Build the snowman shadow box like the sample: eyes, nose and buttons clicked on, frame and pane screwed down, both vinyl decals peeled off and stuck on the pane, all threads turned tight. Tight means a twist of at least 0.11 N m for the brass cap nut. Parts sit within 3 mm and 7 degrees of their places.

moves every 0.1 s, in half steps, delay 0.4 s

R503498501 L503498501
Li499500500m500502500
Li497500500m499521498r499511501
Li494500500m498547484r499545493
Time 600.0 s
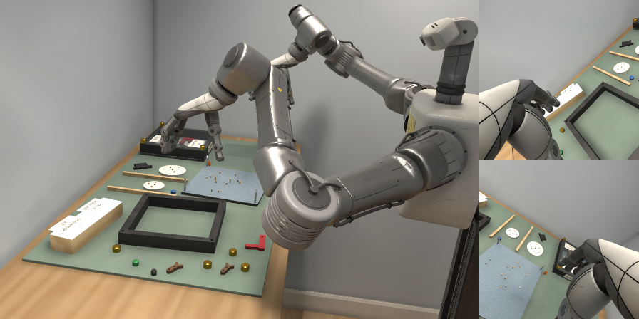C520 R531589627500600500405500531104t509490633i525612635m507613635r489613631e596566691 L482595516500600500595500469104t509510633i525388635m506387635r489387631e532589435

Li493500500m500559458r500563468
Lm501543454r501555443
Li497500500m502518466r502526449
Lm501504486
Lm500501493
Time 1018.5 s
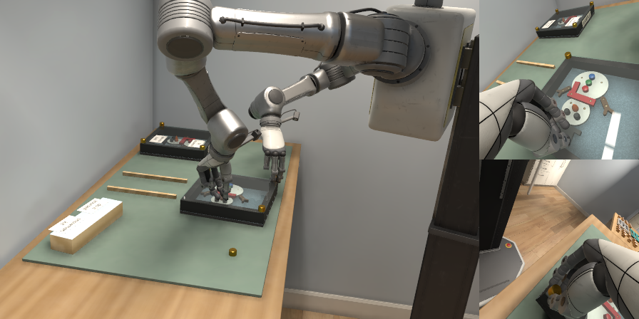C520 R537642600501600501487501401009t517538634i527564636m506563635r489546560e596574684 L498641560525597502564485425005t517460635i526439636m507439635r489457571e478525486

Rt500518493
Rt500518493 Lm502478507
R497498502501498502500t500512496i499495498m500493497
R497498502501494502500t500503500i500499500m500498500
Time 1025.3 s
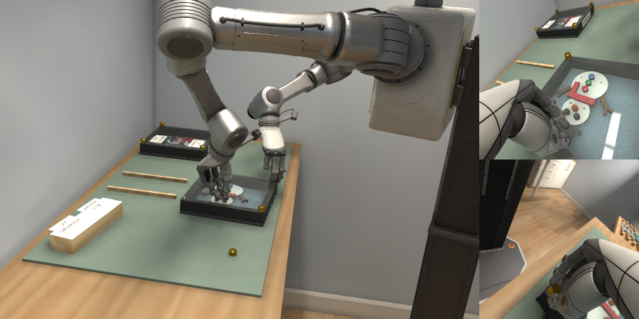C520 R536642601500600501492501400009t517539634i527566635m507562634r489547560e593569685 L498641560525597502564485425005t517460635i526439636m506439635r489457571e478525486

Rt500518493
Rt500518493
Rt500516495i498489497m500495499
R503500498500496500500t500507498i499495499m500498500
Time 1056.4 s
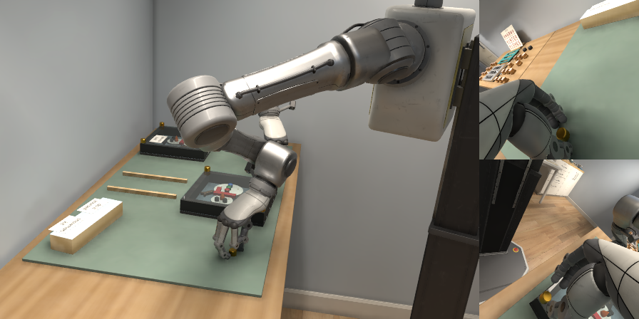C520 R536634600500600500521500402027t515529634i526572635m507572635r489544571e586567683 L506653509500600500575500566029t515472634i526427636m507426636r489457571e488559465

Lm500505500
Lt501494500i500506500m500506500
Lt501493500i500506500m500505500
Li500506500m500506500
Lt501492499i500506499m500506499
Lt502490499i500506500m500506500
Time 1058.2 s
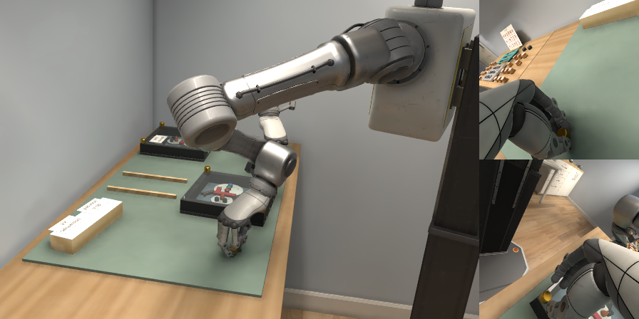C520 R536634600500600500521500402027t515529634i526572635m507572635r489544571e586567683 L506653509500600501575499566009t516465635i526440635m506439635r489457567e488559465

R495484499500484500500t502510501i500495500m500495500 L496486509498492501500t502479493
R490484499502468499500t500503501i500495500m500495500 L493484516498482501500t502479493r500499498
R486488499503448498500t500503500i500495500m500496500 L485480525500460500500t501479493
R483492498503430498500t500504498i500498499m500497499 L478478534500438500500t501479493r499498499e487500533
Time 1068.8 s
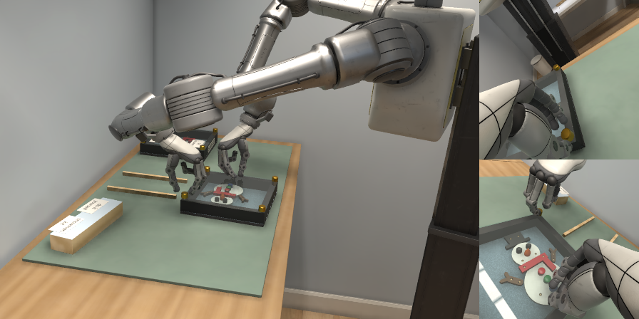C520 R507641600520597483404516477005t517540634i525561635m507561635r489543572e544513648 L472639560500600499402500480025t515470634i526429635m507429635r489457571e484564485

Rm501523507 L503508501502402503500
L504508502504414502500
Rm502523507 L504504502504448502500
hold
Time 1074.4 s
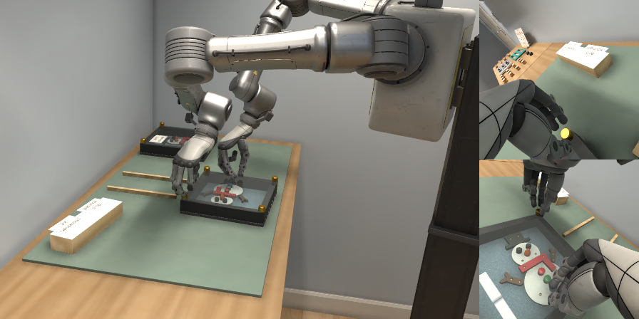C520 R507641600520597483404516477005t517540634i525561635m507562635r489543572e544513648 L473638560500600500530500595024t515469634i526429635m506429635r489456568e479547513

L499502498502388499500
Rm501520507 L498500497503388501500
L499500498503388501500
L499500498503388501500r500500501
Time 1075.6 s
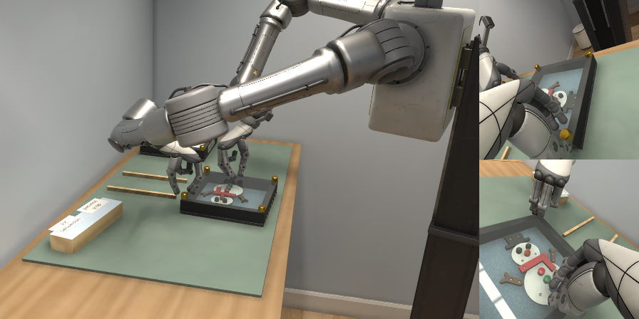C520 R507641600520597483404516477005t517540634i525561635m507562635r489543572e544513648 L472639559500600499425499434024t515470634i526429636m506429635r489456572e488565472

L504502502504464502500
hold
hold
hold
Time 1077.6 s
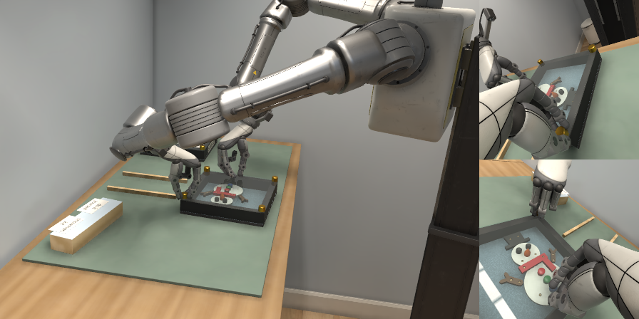C520 R507641600520597484404516477005t517540634i525561635m507561635r489543572e544513648 L472642559500600502407500464009t516463635i526440635m506437635r489456568e484564486

L505496504498612504500t502479492r500499497
Rm502520507 L505496504498614504500t502479492r500499497
L505496504498614504500t502479493r500499498
L506496503499612503500t502479493i498509497m500508497
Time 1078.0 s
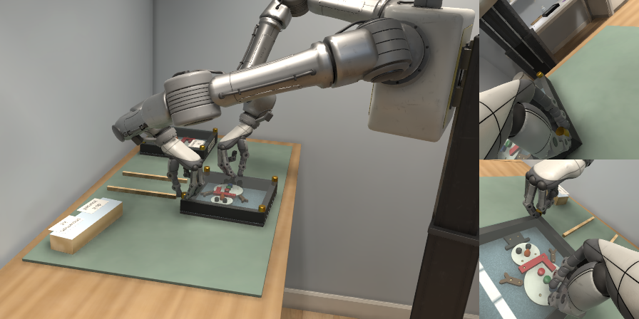C520 R507641600520597484404516477005t517540634i525561635m507561635r489543572e544513648 L472642559501600502411500546009t516464634i526439635m506438635r489456564e481559505

L505496501498612501500t501480493r500498499
L505496501498614501500t501480493i498511496
Rm501520507 L504496500499612503500t501481493
L504496500499610503500t501481493m499509496
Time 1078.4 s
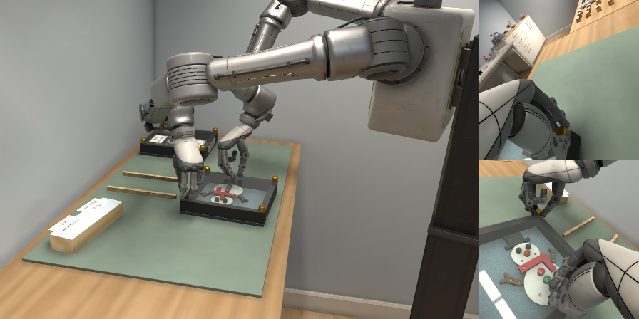C520 R507641600520597483404516477005t517540634i525561635m507561635r489543572e544513648 L472642560500600501476499597008t516463634i526438635m506438635r489455561e480551513

L503496501499612503500t501481493
L502496499501612502500t501481493
L502496499500612500500t501481493e493442460
L502496499500612500500t501481493
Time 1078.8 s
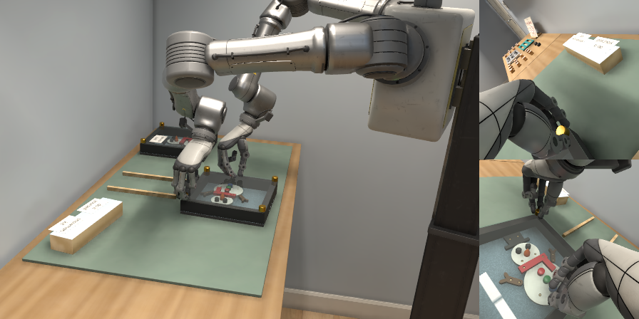C520 R507641600520597483404516477005t517540634i525561635m507561635r489543572e544513648 L473642560500600500558500582008t516462634i527438636m507437636r489453560e478541513

Rm501519507 L502496499501612502500t501481493
L502496499503608501500t501481494
L502496499502572499500t501481494
Lt501481493i497511496
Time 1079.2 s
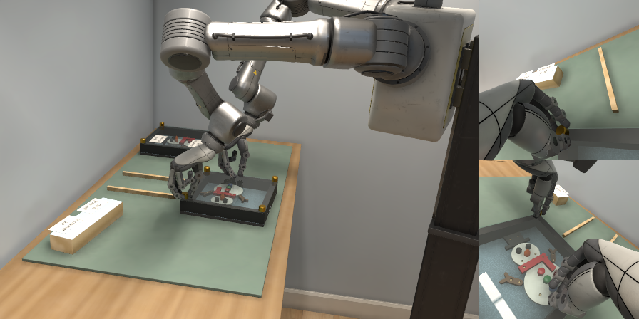C520 R507641600520597483404516477005t517540634i525561635m507562636r489543572e544513648 L473642559500600499599500511008t517462634i527438636m506438636r489453560e477529504

Rm501519507 Lt501481493
Lt501481493
Lt500487496i497509497m501507497
Lt500487496
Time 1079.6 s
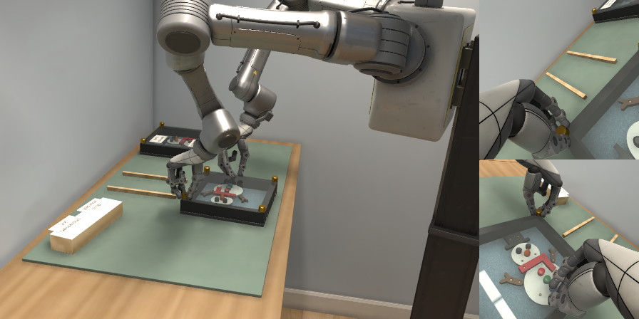C520 R507641600520597484404516477005t517540634i525561635m507561635r489543572e544513648 L473642559500600500587500451008t517462634i527438636m506438636r489453560e477523496

Lt500487496
L501496502t500487496
Lt500487496m500507497
Lt500487496
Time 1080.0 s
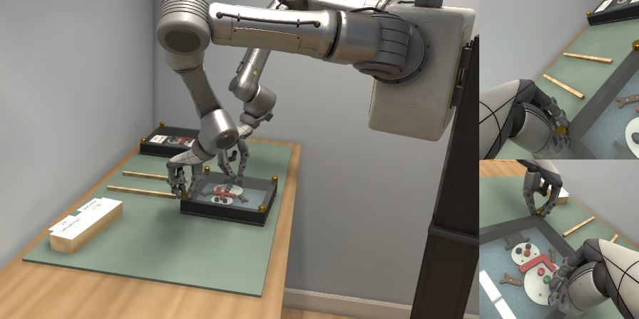C520 R507641600520597483404516477005t517540634i525561635m507561635r489543572e544513648 L473642559500600500587500451008t516462634i526437636m506437636r489453560e477523496

Lt500486495
Lt500486495
L503496501t500492497i499505498m500504498
L503494501500496500500t500499500i500501500m500501500
L503492501500472500500t500501500i500499500m500499500e499504522
L503486501500430500500
L504484502500398500500t500501500i499500499m500499499
L504486502498386501500i500499500
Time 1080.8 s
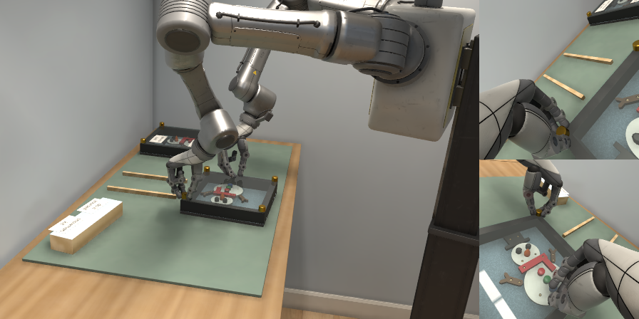C520 R507641600520597483404516477005t517540634i525561635m507561635r489543572e544513648 L473642559500600500587500451010t516463634i526437636m507437636r489453560e477523496

L504492502497386499500t499504500i500496500m500496500e501546557
L504498502499386498500t499506500i500493500m500493500r500502505e505552553
L502500503500386500500r500503507
Rm501519506 L501500502500386500500r500503507
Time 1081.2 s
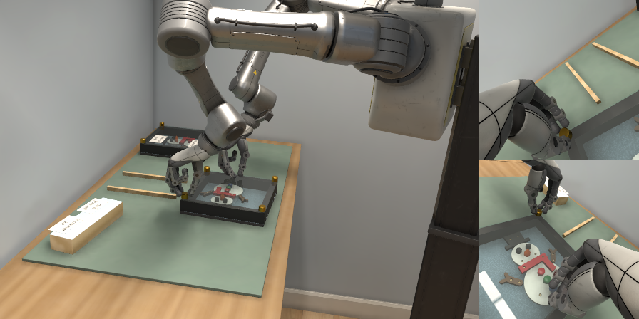C520 R507641600520597483404516477005t517540634i525561635m507562636r489543572e544513648 L473639559500600501600500506012t516464635i526436636m507435636r489453560e477529505

L503500501499386498500i500499500r500501506
L501500502499386498500r500501504
L500500500499388498500r500500503
L499500498500390500500
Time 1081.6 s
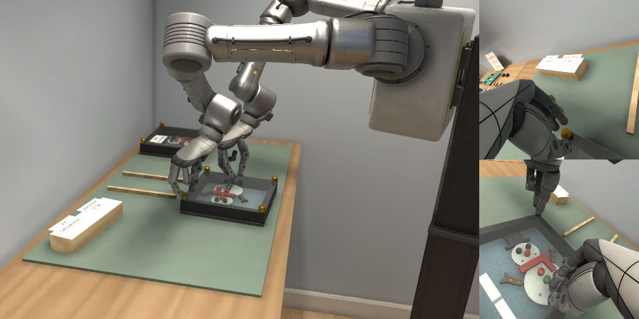C520 R507641600520597483404515477005t517540634i525561635m507561636r489543572e544513648 L473638560499600501560499580025t515470635i526429636m507429636r489455566e478540513

L499500498500390500500r500500501
L500500500502388499500t500499500
Rm502518506 L499500498503388501500
L498502497503388501500
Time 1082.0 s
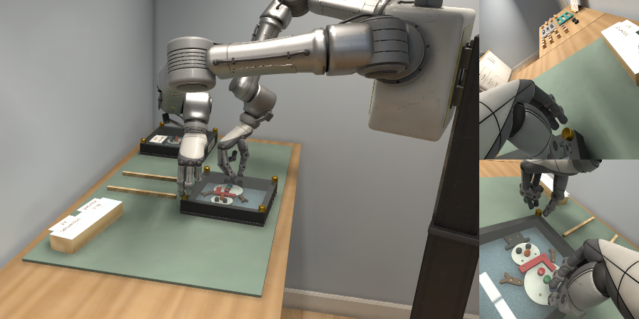C520 R507641600520597483404515477005t517540634i525561635m507562635r489543572e544513648 L473638560500600500477500597026t515470635i526429636m507428636r489456571e480551513

L499502498502388499500
L501500497502388499500
L501500497501388502500
Rm501518507 L501500497501388502500e520506396
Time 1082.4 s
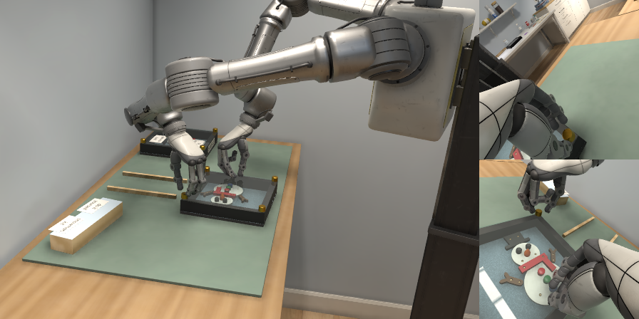C520 R507641600520597483404516477005t517540634i525561635m507561635r489543572e544513648 L473638560500600500411500546025t515470635i526429636m507428636r489457571e481559501

L502500499504388502500
L502502499504388502500
L503506498504390502500
L503510498504398502500
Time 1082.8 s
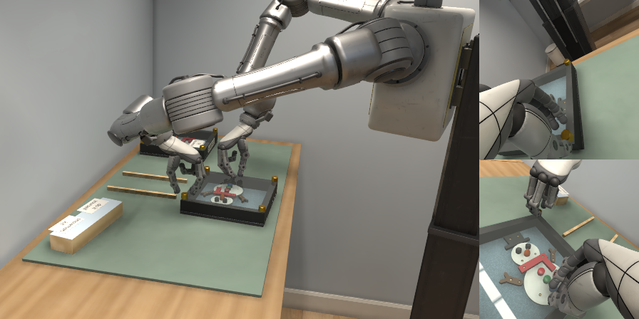C520 R507641600520597483404516477005t517540634i525561635m507561635r489543572e544513648 L472639560500600499408500462025t515470635i526429636m507428636r489457571e484562480

Rm501518507 L505510501504412502500e498446469
L504504502504446502500e490450492
L504498502
hold
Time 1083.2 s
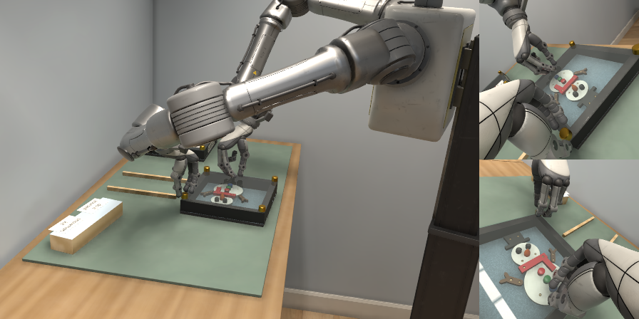C520 R507641600520597484404516477005t517540634i525561635m507561635r489543572e544513648 L472640559500600498468499405025t515469635i526429636m507428636r489457571e490558462

hold
hold
hold
L503500501
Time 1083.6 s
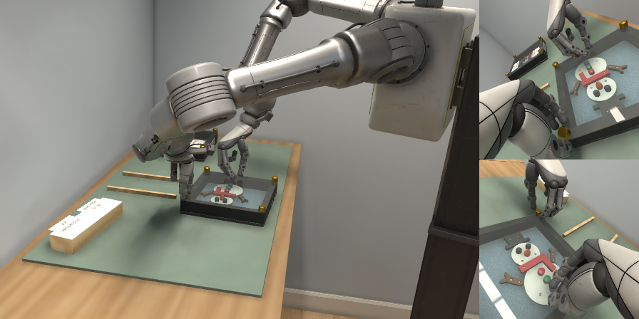C520 R507641600520597483404516477005t517540634i525561635m507562635r489543572e544513648 L472641559500600500500500400025t515469635i526429636m507428636r489457571e488552461

hold
L503500501
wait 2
L501500502500504500500t500497500i500503500m500503500
L501502502499508498500t501494500i500506500m500506500
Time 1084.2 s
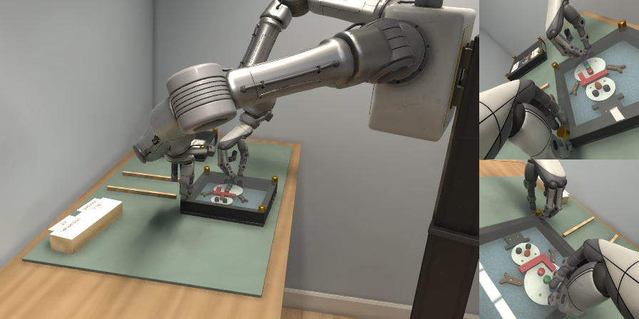C520 R507641600520597483404516477005t517540634i525561635m507561635r489543572e544513648 L473641559500600500500500400025t515469635i526429636m507428636r489457571e488552461

L501502502499508498500i500506500
L501498502500510500500t501494500i500506500m500506500
L503498501500512500500t501495500i500506500m500506500
L503500501500522500500t500499499i500502499m500502499
L501500502498554501500t501492497i499505498m500504497r500500499
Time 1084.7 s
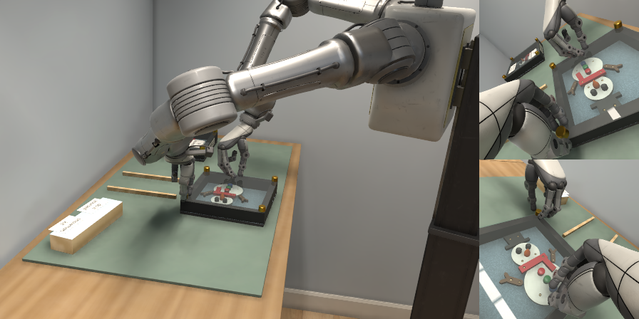C520 R507641600520597483404516477005t517540634i525561635m507561635r489543572e544513648 L473642559500600500495500400015t516465635i526433636m507433636r489457571e489554461

L501502502498588501500t502484494i498507497m500507496r500500497
L502500503500606500500t502479492i498510496m500510495
L502500503500610500500t502480493i498509497r500500497
L503498505500610500500t502481493r500500497
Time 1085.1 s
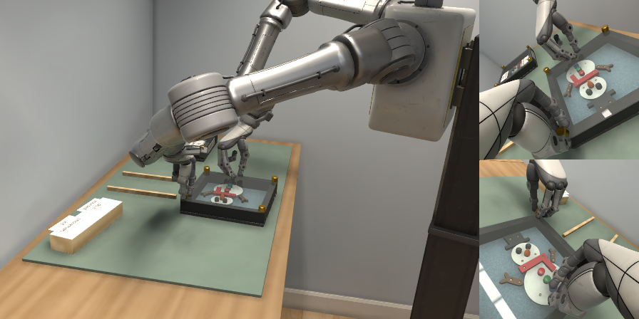C520 R507641600520597484404516477005t517540634i525561635m507561635r489543572e544513648 L472642559500600500472500404012t516463634i526436636m507435636r489457571e489558463

L503498505498612501500t502481493r500500497
L503498505497612502500t502480493r500500497
L505498504497612502500t502480493m499508497r500499497
L505498504497612502500t502480493r500499497
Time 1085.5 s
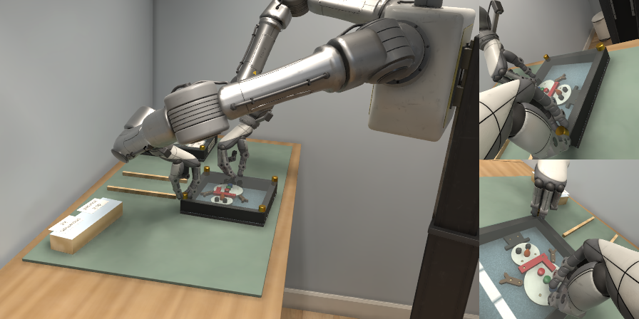C520 R507641600520597484404516477005t517540634i525561635m507561635r489543572e544513648 L472642559500600502411501455009t516463634i526438635m507437635r489457567e484562481

L505498504497612502500t502480493m499507497r500499497
L505498504498612504500t502480493
L506498503499612503500t502480493r500499498
Rm501519507 L506496503498612501500t502479493
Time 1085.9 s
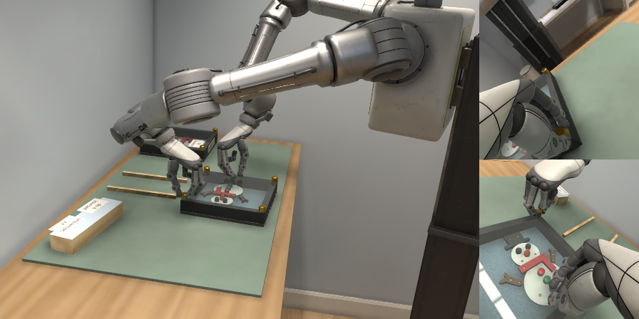C520 R507641600520597483404516477005t517540634i525561635m507561635r489543572e544513648 L472642559501600501407500537009t516463634i526438635m507437635r489456563e481559502

L505496501498612501500t501480493m500506497r500499499
L505498501499614503500t501480493r500499499
L504498500499612503500t501481493i498511496
L503498498499612503500t501482493
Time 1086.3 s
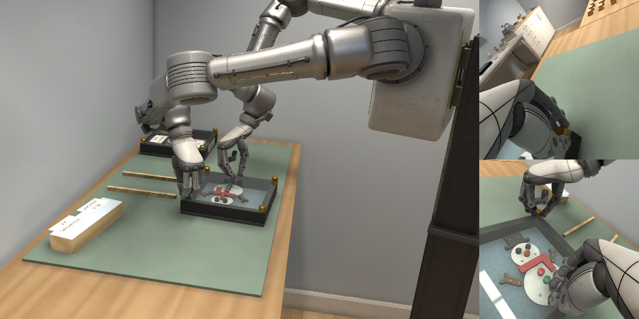C520 R507641600520597483404516477005t517540634i525561635m507561635r489543572e544513648 L473642560501600501466499594009t516462634i526437635m506438635r489455561e480552513

Rm501519506 L502498499499612503500t501482493
L502498499498612501500t501482494e493446483
R503510501500500500500 L502498499500612500500t501482494
L499498498500610500500t500483494
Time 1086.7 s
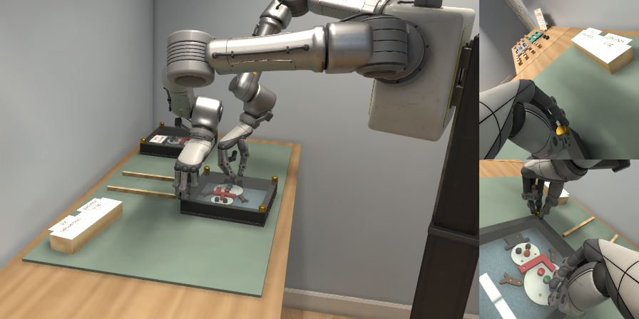C520 R507641600520597483404516476005t517540634i525561635m507561635r489543572e544513648 L473642560500600501549499587008t517461634i526436636m506437635r489454560e478542515

L499498498501612502500t500483494
L500498500501612502500t500482493e500450452
L500498500500606500500t500482493
L500498500500568500500t500482493
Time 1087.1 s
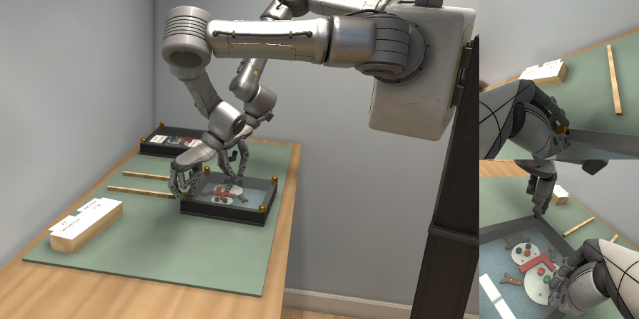C520 R507641600519597484404515477005t517540634i525561635m507562635r489543572e544514649 L473642559501600500598500521009t517461634i526436636m506437635r489454560e477531508

Rm501518507 L503498501502526499500t500484494m500506497
Lt500482494i498515495
Lt500482494
Lt500485495i498512496m500504498
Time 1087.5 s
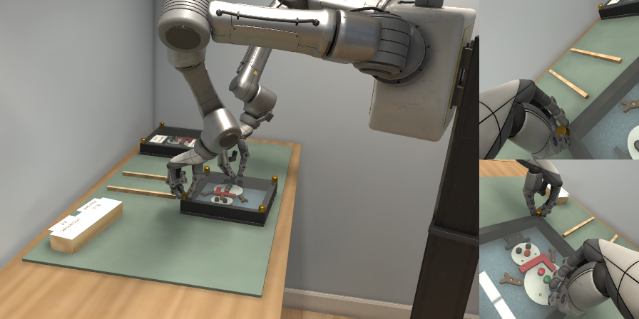C520 R507641600519597484404515477005t517540634i525561635m507561635r489543572e544514649 L473642559500600499588500452010t517462634i526434636m506438635r489454560e477521499

L505498504500496500500t500494498i499505498m500502499
L503498505500488500500t500501500i500499500m500499500
L501492506502450499500e498512529
L501486506502408499500t500501500i500498500
Rm502518507 L503484505500390500500i500498500m500500499
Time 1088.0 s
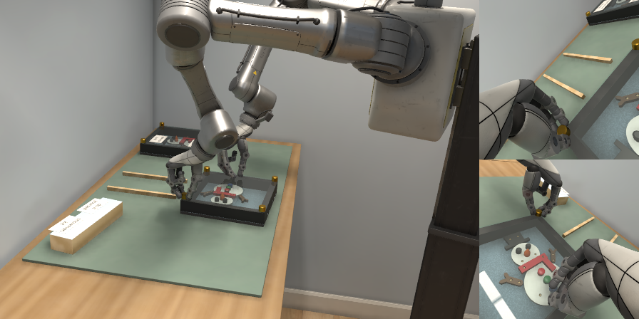C520 R507641600519597484404515477005t517540634i525561635m507561635r489543572e544514649 L473642559500600500587500450010t517462634i526433636m506437635r489454560e477521498

L504488502498384501500t500501500i500497500m500498500
L504494502497384499500t499505500i500495500m500493500r500501503
L504498502499384498500i500497500r500502506e506550545
L503500501500384500500t499504500i500499499r500503507
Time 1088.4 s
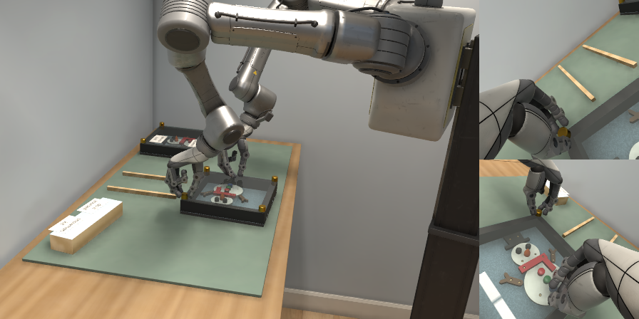C520 R507641600519597484404515477005t517540634i525561635m507562635r489543572e544513649 L473640560500600501600500495014t516464634i526432636m506436635r489454560e477527506

Rm501518507 L503498501498384501500r500502507
L503500501499384498500t500501500r500501505
L503500501499384498500t500501500r500500504
L502500499499386498500
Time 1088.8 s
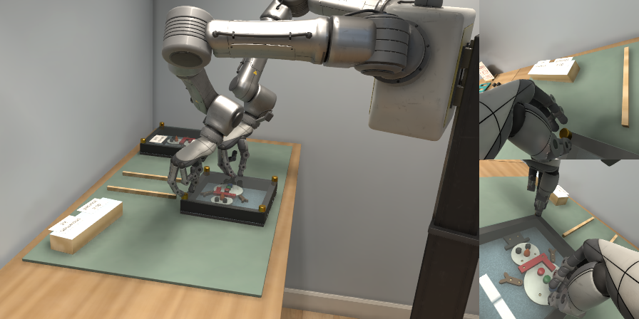C520 R507641600519597484404515477005t517540634i525561635m507561635r489543572e544513649 L473639560500600501569499573023t515468634i526428636m506430635r489455564e478537514

L500500500500388500500
L499500498500388500500
L501500497502388499500
L501500497503388501500
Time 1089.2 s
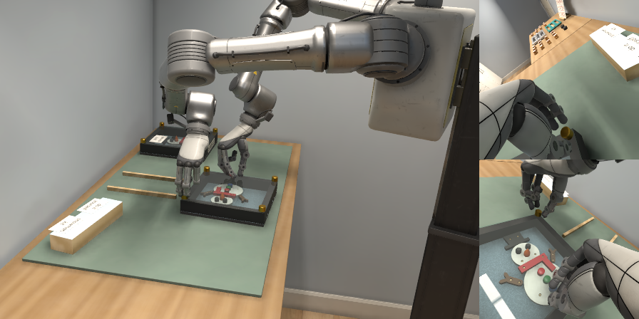C520 R507641600519597484404515477005t517540634i525561635m507561636r489543572e544513649 L473639560500600500487500599024t515469634i526429635m506429635r489457571e479548515

Rm501518506 L499500498501386502500
L500500496502386499500
L501500497502388499500
L501498497503386501500e516508396
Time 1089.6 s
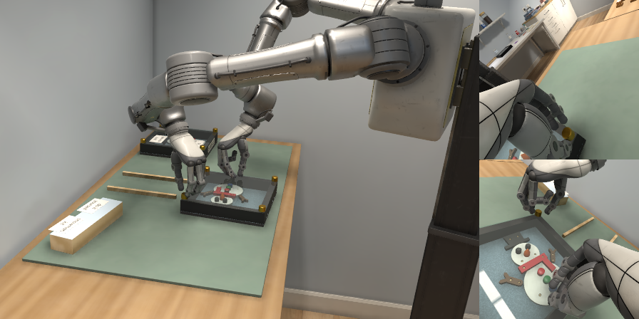C520 R507641600519597484404515477005t517540634i525561635m507561635r489543572e544513649 L473639560500600500417500555025t515470634i526429635m506429635r489457571e480556505

L502498499503388501500
Rm501519507 L503500498503388501500
L503504498503386501500
L503508498503394501500
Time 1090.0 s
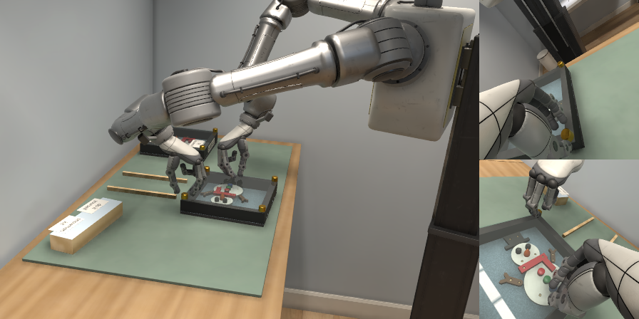C520 R507641600519597484404515477005t517540634i525561635m507561635r489543572e544514649 L472639560500600499404500472025t515470634i526429635m506429635r489457571e483560484

L504510500503404501500
R504510502 L505508501503426501500e496454481
L506500503504464502500e491464501
hold
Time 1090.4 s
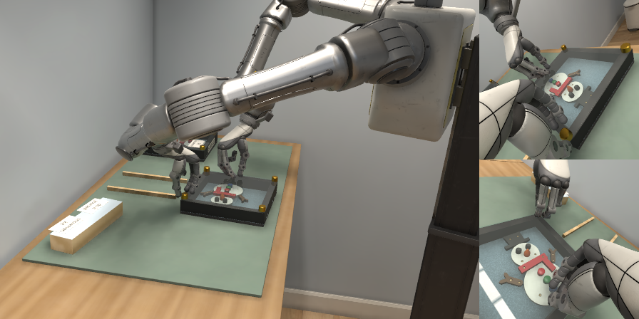C520 R507641600519597484404515477005t517540634i525561635m507561635r489543572e544514649 L472640559500600498458499409025t515470634i526429635m506429635r489457571e488557464

L503498501
hold
L503500501500502500500t500497500i500503500m501502500
L501500502500506500500t501495500i500504500m501504500
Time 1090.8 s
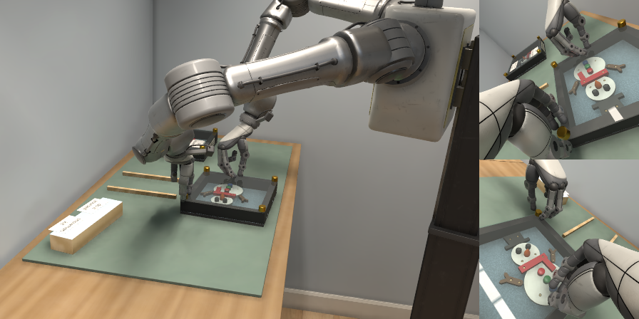C520 R507641600519597484404515477005t517540634i525561635m507561635r489543572e544514649 L473642559500600500501500400025t515470634i526429635m506429635r489457571e487549462

L501500502500508500500i500504500
L503500501500510500500t501496500i500505500m500504500
L503500501500512500500t501496500i500505500m500504500
L501500502500514500500t500501500i500505500m500504500
